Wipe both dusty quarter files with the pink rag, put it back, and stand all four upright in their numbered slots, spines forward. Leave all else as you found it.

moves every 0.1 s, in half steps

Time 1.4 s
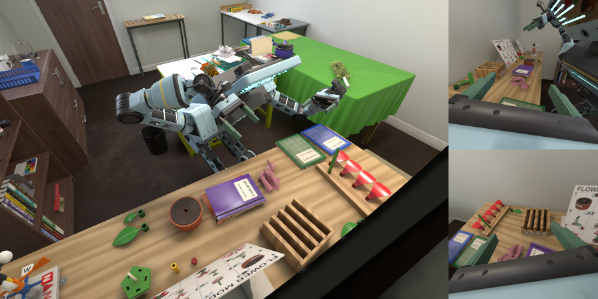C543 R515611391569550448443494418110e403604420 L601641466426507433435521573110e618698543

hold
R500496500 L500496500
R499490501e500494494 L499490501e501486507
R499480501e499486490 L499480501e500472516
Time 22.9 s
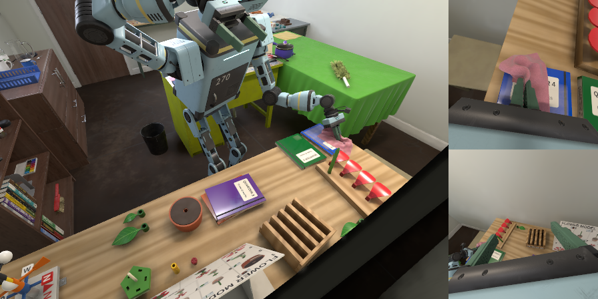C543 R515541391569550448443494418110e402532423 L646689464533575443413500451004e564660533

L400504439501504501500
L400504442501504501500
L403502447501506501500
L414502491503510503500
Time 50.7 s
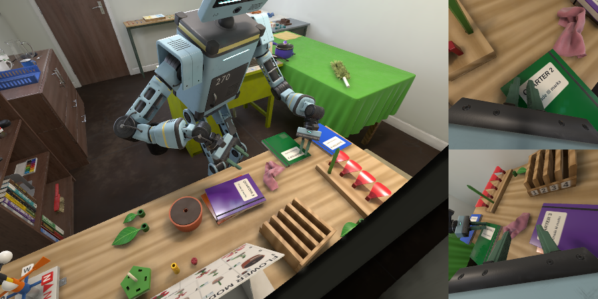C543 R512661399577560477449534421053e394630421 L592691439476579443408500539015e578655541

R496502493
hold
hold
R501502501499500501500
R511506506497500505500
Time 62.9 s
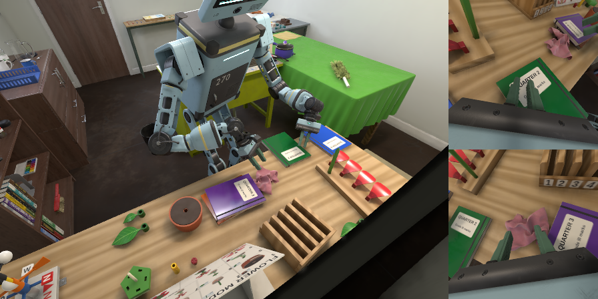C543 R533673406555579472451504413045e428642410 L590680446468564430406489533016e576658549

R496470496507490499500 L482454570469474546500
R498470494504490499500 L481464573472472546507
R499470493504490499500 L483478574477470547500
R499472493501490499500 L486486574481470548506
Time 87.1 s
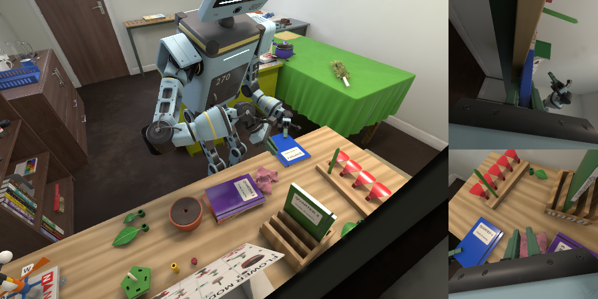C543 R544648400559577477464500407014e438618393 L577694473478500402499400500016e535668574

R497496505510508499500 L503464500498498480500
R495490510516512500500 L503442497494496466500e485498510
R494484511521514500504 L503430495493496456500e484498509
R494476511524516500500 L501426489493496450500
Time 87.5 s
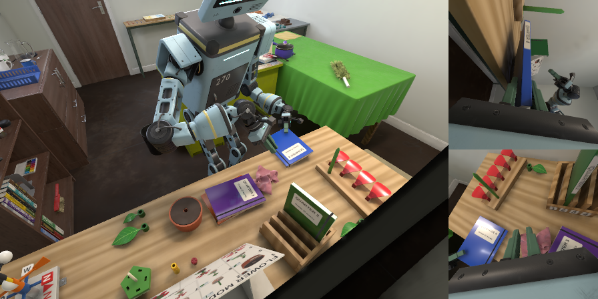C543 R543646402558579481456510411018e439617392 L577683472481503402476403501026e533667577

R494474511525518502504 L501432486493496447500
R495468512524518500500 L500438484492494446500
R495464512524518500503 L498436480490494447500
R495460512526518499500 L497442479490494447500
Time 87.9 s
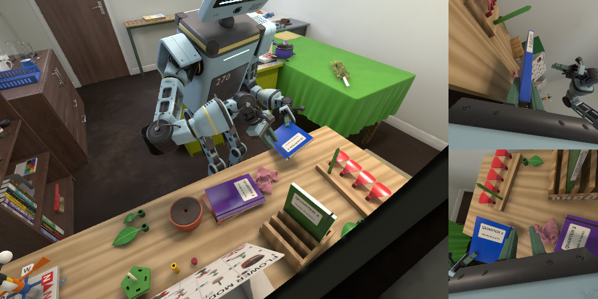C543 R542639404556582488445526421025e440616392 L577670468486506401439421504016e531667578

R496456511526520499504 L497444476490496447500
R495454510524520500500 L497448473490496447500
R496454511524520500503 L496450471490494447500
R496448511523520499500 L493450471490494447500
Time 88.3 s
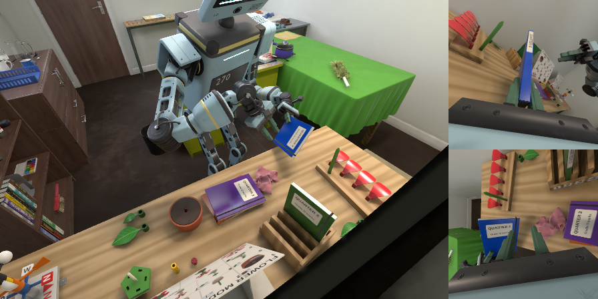C543 R541629406555583495434540436032e442613390 L576659463492505400413452505016e531667575

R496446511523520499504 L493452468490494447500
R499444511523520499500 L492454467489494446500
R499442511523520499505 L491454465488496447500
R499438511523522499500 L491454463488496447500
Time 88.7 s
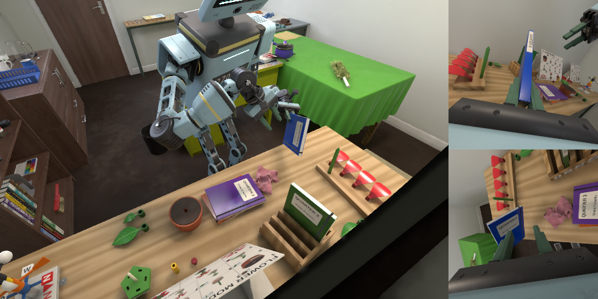C543 R541617409556583500426550455041e446610389 L575649456497500400401490503016e532668570

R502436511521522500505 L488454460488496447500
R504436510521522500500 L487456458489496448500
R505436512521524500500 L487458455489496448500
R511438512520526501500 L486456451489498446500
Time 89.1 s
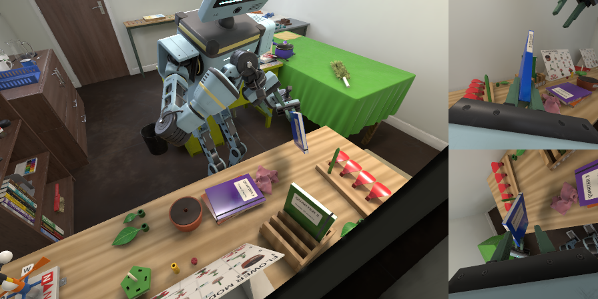C543 R541603411557582503420556477046e452604388 L572640446499493400405530499016e536669564

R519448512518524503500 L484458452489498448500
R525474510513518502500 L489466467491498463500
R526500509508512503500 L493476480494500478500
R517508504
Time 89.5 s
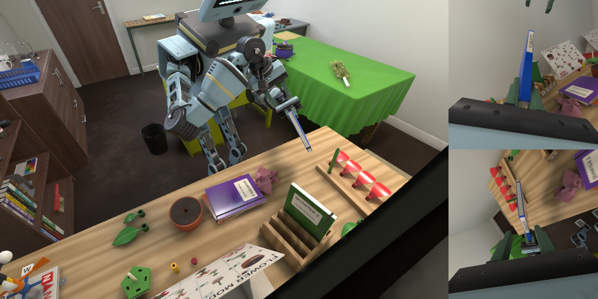C543 R546597413556583504417556494046e461600388 L570633439498488401417556495016e541669557

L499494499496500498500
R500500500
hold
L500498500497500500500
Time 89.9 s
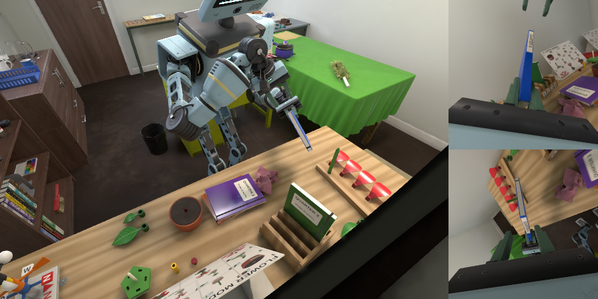C543 R547597413556583504417556495046e461600388 L569633438497487401417556495016e542669557

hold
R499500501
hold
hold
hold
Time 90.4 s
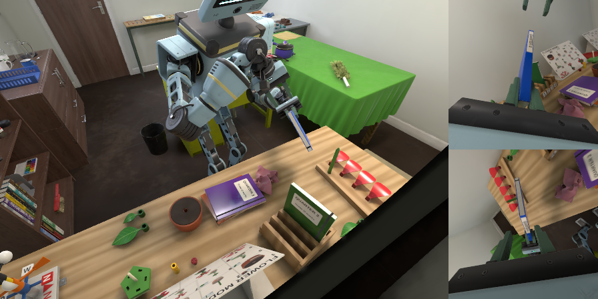C543 R547597414556583504417556495046e461600388 L570633438497487401418556495016e542669557

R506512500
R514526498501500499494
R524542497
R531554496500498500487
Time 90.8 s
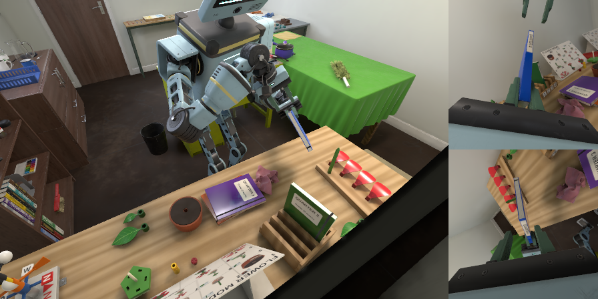C543 R550603413556583505418556495046e462603389 L570633438497487401418556495016e542669557

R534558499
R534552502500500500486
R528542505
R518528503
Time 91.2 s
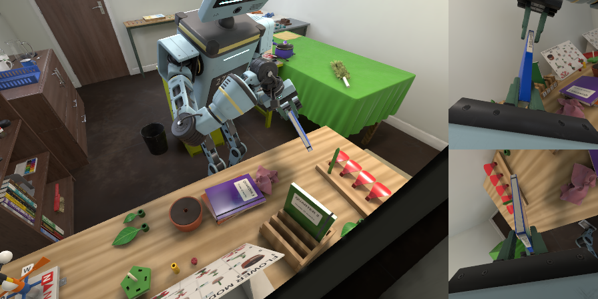C543 R557614413556583505417556495030e464609391 L570633438497487401418556495016e542669557

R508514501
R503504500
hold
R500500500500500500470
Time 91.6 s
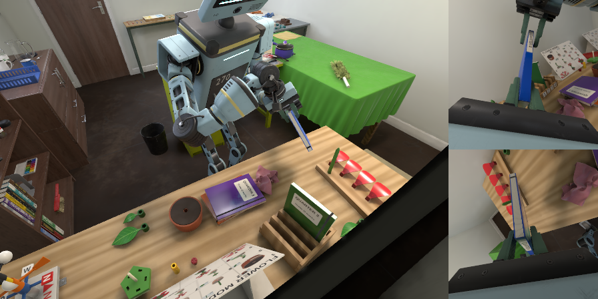C543 R558616413556583505417556495030e465610392 L570633438497487401418556495016e542669557

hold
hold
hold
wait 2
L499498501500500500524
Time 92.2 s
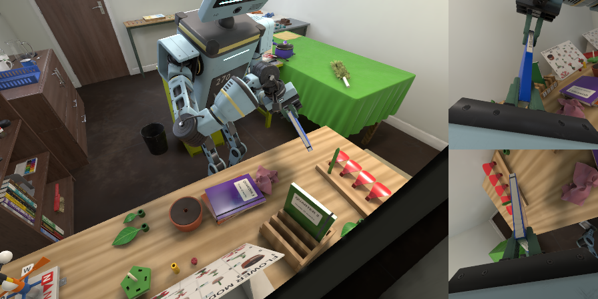C543 R558616413556583505417556495016e465610392 L570633438498487401418556495016e542669557

hold
hold
R501496501500500497500
L499502508
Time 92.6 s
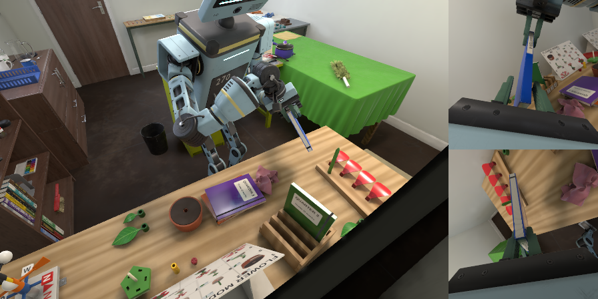C543 R558616413555583505417556495016e465610392 L569633438498487401418557495040e542669557

L501504526
L503508551
L502512578
R489496491497498503500 L506516583503500503500
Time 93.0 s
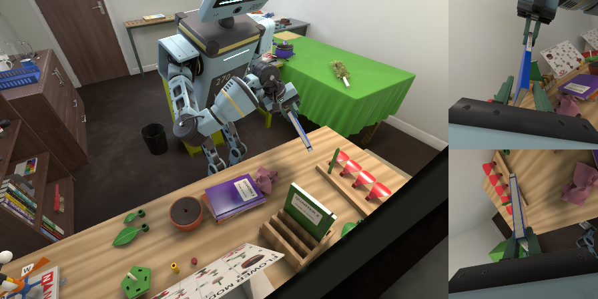C543 R558616413556583505417556495016e465610392 L570634449498487401418556495040e542668569

R472494477488496511500 L512520564509498508500
R452496455478494517500 L520520538518496514500
R435502435469492519500 L526522517524496518500
R423506422465490518500 L532524509529494520500
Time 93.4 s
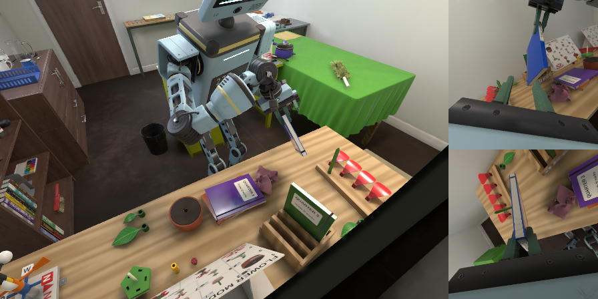C543 R549616404545589494412543483016e460605389 L574639458500499400413549500040e540667576

R423510419464488516500 L536526508530492522500
R426514419462488512500 L538524509531492520500
R431516416460488509500 L538524512533492519500
R436518415458484507500 L538524512534492520500
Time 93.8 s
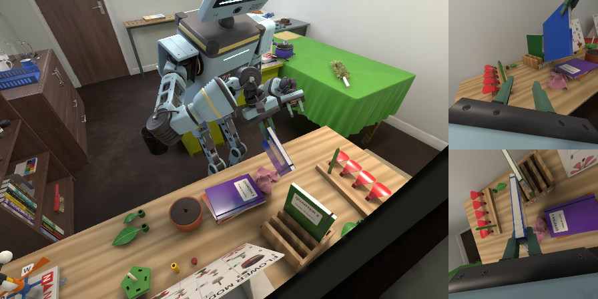C543 R532619387537588471410526465016e443602387 L582644460504523403407536505040e541668569

R437518414458482507500 L539526514538492522500
R446520412457480506500 L542526514541492522500
R458522414457478503500 L540526515544492523500
R482522420464480502500 L537524515543494521500
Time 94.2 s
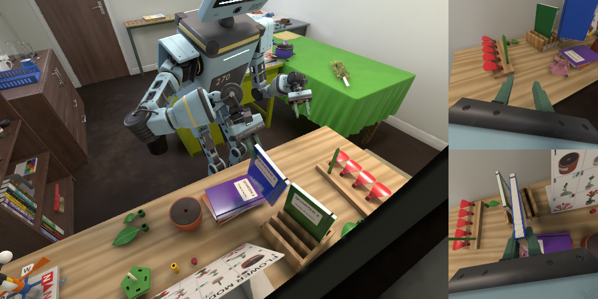C543 R521624368539577450416508446016e425601390 L590650463503551414402518507040e553667560

R512518426477488501500 L532520515537494518500
R539514426490494501500 L525514513530496516500
R557506423 L518510511525498513500
R561500422499500499500 L512506508521498508500
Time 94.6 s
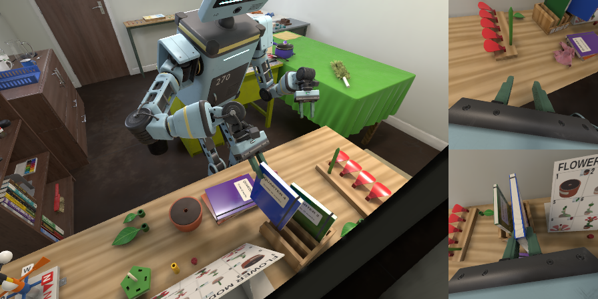C543 R526628351542573445420500440016e429603389 L596653466499570429400505506040e564664553

R560500426 L508502506517498507500
R550500439 L504500504510500505500
R538500458 L500500503505500503500
R524498476
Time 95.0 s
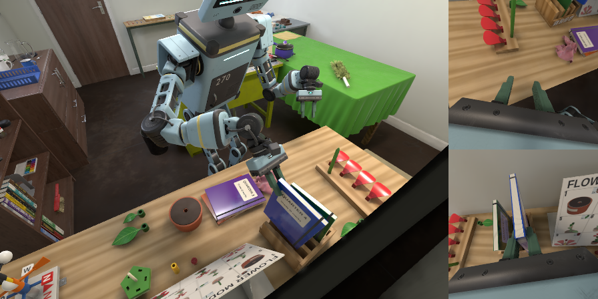C543 R536629337542573445420500440016e441604388 L597654467497576435400500505040e568662551

hold
hold
hold
R501496501
hold
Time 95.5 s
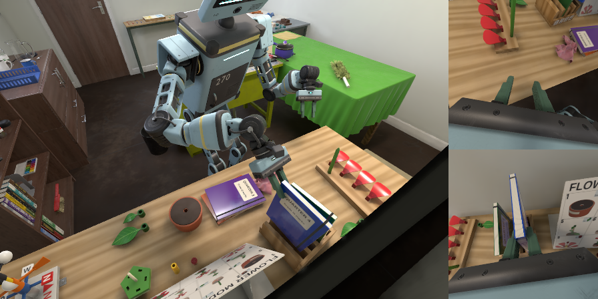C543 R538628336542573445420501440016e443604388 L597653467497576435400500505040e568662550

R503496500496500498500
R501496501
R501498501499500499500
hold
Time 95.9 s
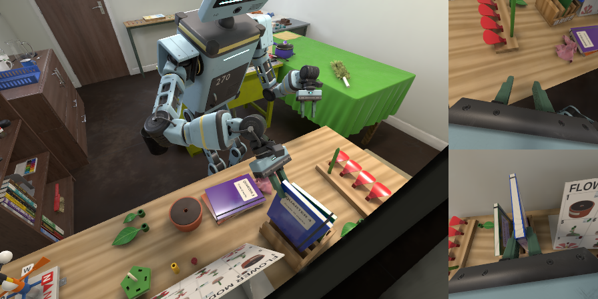C543 R538628336542572445420500440016e443605388 L597653467497576435400500505040e568662550

hold
R494496505491500492500
R487496509482500486500
R481500514485500489500
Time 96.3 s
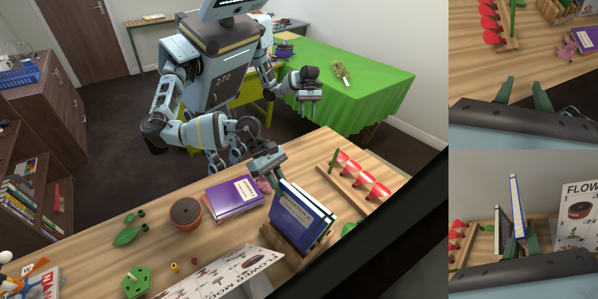C543 R536628337546565439420500440016e439606389 L597653467497576435400500505040e568662550

R482502519492500494500
R489510512
R497518503
R503526497
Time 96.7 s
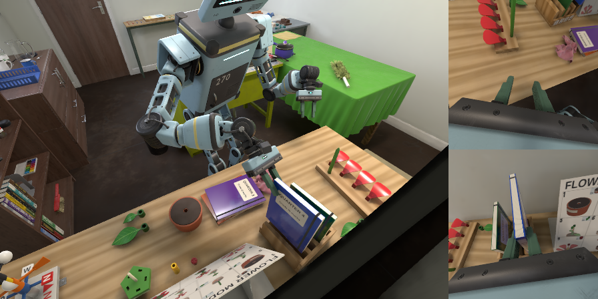C543 R535631339547563438420500440016e434607389 L597653467497576435400500505040e568662550

R504532496
R506532492
R509524489
R509516489
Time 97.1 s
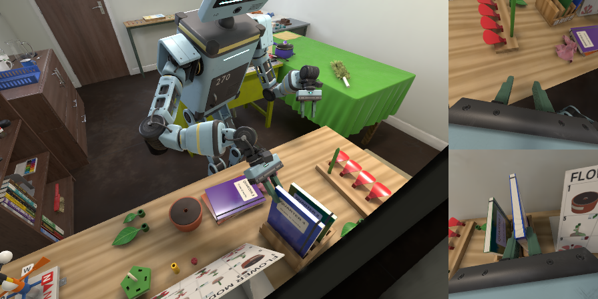C543 R536638337547563438420500440016e436610390 L597653467497576435400500505040e568662550

R506514492
R503524495
R501536499
R500540500
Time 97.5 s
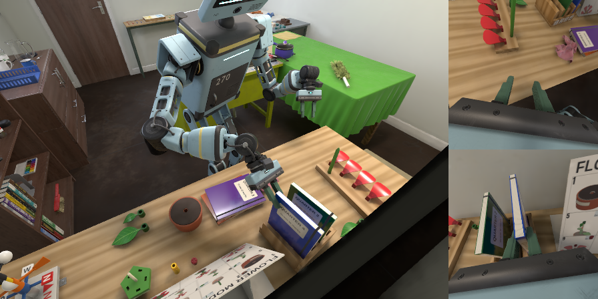C543 R537644336547563438420500440016e437612391 L597653467497576435400500505040e568662550

R499534501
R497526503
R498516504
hold
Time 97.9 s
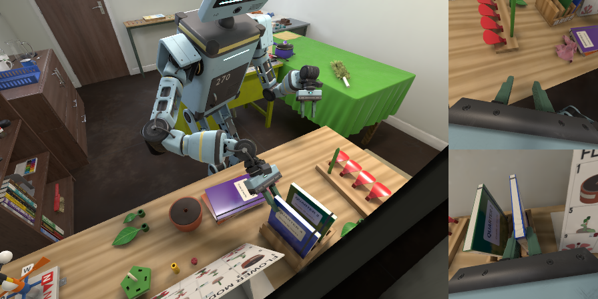C543 R536649337547563438420500440016e437614391 L597653467497576435400500505040e568662550

hold
hold
R501502499500498500510
hold
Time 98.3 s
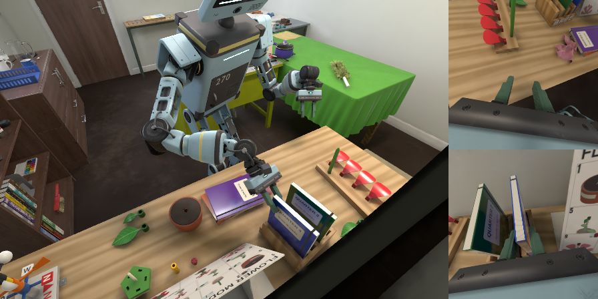C543 R537649337547562438420500440026e437615392 L597653467497576435400500505040e568662550

R500502500
hold
R497498503
R489488512
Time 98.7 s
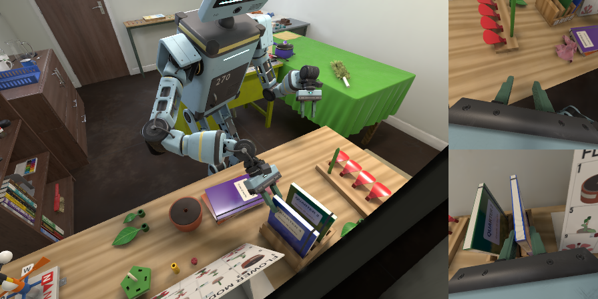C543 R536649337547563438420500440026e436615392 L597653467497576435400500505040e568662550

R482474524
R468456542
R458448558503500500500
R460468575506494498500
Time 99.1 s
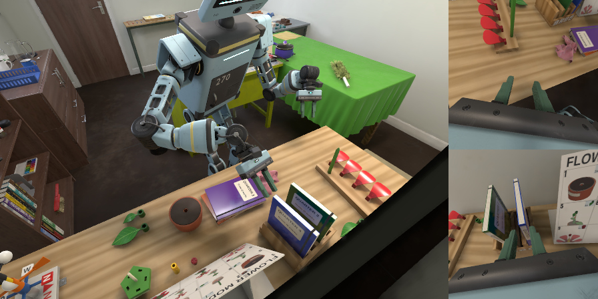C543 R529640348548563439421501439026e428611392 L597653467497576435400500505040e568662550

R471500587509488498500
R490526597511482501500
R505540602513480502500
R513546606511478506500
